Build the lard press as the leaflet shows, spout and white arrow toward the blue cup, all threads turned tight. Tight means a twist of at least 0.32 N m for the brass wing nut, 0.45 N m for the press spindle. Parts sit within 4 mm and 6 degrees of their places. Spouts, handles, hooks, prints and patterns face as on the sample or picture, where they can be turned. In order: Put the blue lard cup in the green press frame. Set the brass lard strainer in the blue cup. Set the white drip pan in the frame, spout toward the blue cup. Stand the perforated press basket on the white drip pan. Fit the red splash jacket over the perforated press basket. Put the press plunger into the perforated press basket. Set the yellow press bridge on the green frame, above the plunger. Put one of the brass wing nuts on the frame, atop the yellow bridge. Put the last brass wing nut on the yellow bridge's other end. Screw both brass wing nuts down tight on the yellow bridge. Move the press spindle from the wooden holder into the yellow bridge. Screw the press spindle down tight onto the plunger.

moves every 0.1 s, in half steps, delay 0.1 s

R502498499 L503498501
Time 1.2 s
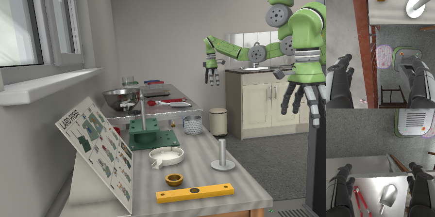C512 R575548651500600500506500400126t518426647i518574647m482574647r482426647e634507607 L595548418500600500494500600126t518574647i518426647m482426647r482574647e644509473

B503499500
R503500501 B511498501
L500500500 B522496502
B533493503
B542491503
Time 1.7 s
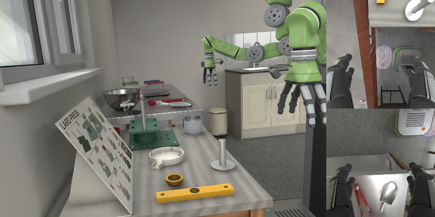C512 R570547651499600500507500400126t518426647i518574647m482574647r482426647e629507607 L591547418500600500493500600126t518574647i518426647m482426647r482574647e639509473

B549490504
B553489504
B555489505
B553489505
B550490504
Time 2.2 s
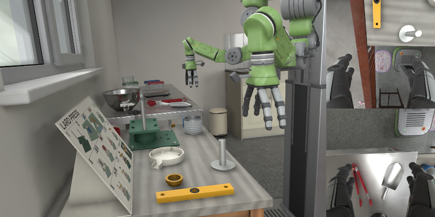C512 R539548654500600500508500400126t518426647i518574647m482574647r482426647e603507610 L564548421500600500492500600126t518574647i518426647m482426647r482574647e614509476

B544491503
B536493503
B526495503
B516497502
hold
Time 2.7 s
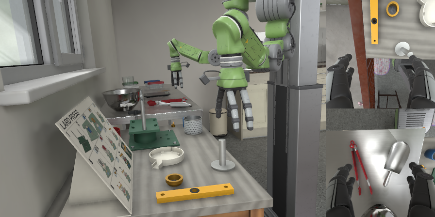C512 R518548655501600500509500400126t518426647i518574647m482574647r482426647e580507612 L545548422501600500490500600126t518574647i518426647m482426647r482574647e594509479

hold
hold
hold
hold
hold
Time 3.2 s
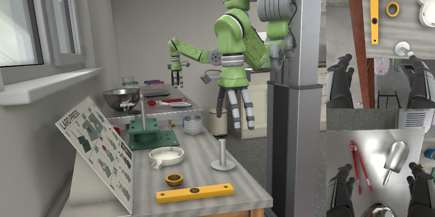C512 R519548654500600500509500400126t518426647i518574647m482574647r482426647e579507612 L546548422500600500490500600126t518574647i518426647m482426647r482574647e592509479

hold
hold
hold
R494500492500488500500t500502500i500499500m500499500r500501500 L504498500t500498500i500502500m500502500r500498500
R478506479500476500500t500507500i500493500m500493500r500507500e487510499 Lt500493500i500507500m500507500r500493500e499498498
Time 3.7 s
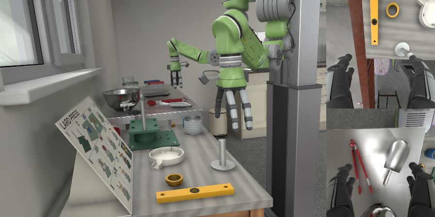C512 R518548654500600500510500401126t518426647i518574647m482574647r482426647e578507612 L546548422500600500490500600126t518574647i518426647m482426647r482574647e592509479

R466512460500460500500t500512500i500488500m500488500r500512500e488512492 Lt500488500i500512500m500512500r500488500
R461514440500448500500t500511500i500489500m500489500r500511500e491508484 Lt500489500i500511500m500511500r500489500
R464514415500444500500t500509499i500490499m500490499r500510499e498508475 Lt500491500i500511500m500511500r500489500
R468518396498446501500t500506500i500489500m500489500r500511500 Lt500494500i500511500m500511500r500489500
R475518387499450503500t500505500i500489500m500489500r500511500 Lt500495500i500511500m500511500r500489500
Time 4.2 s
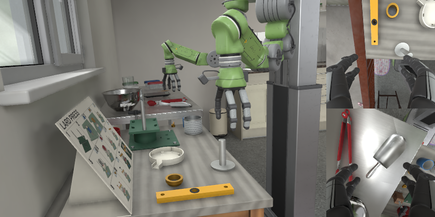C512 R509552639501600500550500413101t518441647i518558647m482558647r482442647e576509609 L545548422500600500490500600102t518559647i518441647m482441647r482559647e592509479

R481518384499456503500t500505500i500488500m500488500r500512500 Lt500495500i500511500m500511500r500489500
R486522382498460501500t500506500i500489500m500489500r500511500 Lt500494500i500511500m500511500r500489500
R491524384498460501500t500508500i500489500m500489500r500511500 Lt500492500i500511500m500511500r500489500
R500524384498460501500t500509500i500495500m500495500r500505500 Lt500491500i500505500m500505500r500495500
R510528387498458501500t500509500i500495500m500495500r500505500 Lt500491500i500505500m500505500r500495500
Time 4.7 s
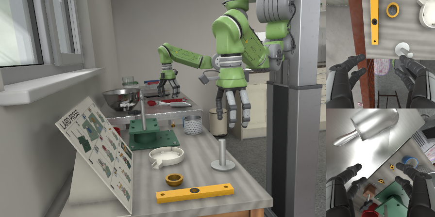C512 R504557608500600501580500439075t518451647i518542647m482542647r482458647e578513600 L545548422500600500490500600075t518549647i518458647m482458647r482542647e592509479

R526530399498458501500t500509500 Lt500491500
R544534416498458501500t500501500i500494499m500494499r500506499 Lt500500499i500506499m500506499r500494499
R565540439497456499500t500512498i500477495m500477495r500523495 Lt500488498i500523495m500523495r500477495
R580544463497456499500t500501500i500498500m500498500r500502500 Lt500497500i500501500m500501500r500499500
R579544486498462501500t500502500i500505501m500505501r500495501e578508510 Li500495501m500495501r500505501
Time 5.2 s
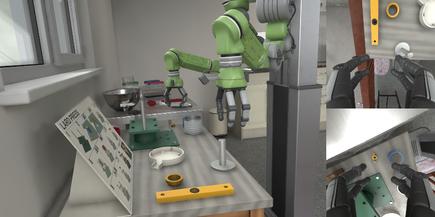C512 R515567585500600500597500475049t518463646i518528645m482528645r482472645e588518596 L545548422500600500490500600049t518537646i518472645m482472645r482528645e592509479

R568540501498472501500e568504512
R546534506499484498500
R527526506
R510516502500500500500
R503510501
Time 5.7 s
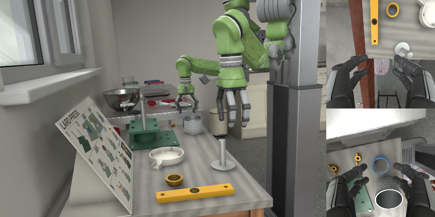C512 R528576585500600500600500492059t518462646i518538647m482538647r482462647e603521598 L546548422500600500490500600060t518538647i518462647m482462647r482538647e592509479

R501506502
hold
hold
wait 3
L503498503
R503498503
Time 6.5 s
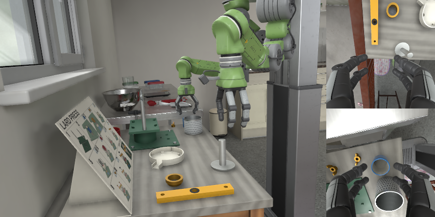C512 R527577585500600500600500492060t518462646i518538647m482538647r482462647e603521598 L545548422500600500490500600060t518538647i518462647m482462647r482538647e592509479

hold
hold
hold
R503518501
R503536503
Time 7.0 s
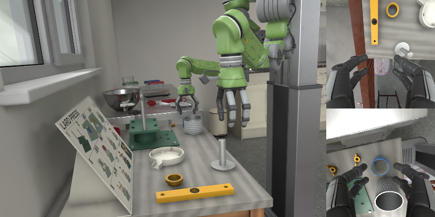C512 R528577585500600500600500492060t518462646i518538647m482538647r482462647e603521598 L546548422500600500490500600060t518538647i518462647m482462647r482538647e592509479

R502544504
R501544502t500503500i500497500m500497500r500503500
R502534499t500505500i500495500m500495500r500505500
R503520501t500505500
Rt500505500i500495500m500495500r500505500
